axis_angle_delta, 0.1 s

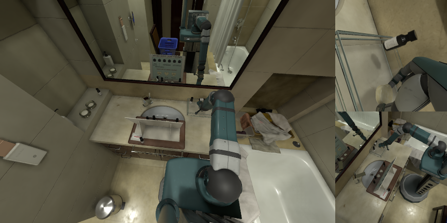R 719 -53 855, 14 -34 -93, 93 37 0, 23, tips 14 20 125, 15 72 126, 6 44 72. Base. Head 8 55. Camera 11 183 1755, 57 8 -82, 14 -99 0

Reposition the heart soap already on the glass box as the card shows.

position: 0.1 -0.1 -0.1; rotation: 0.62 0.19 -0.76 11.1; gripper: 2.0; thumb: 0.1 0.2 0.0; index: 0.0 -0.3 0.0; middle: 0.0 0.0 0.0
base: 0.0 0.0 0.0
head: 0.0 -0.1
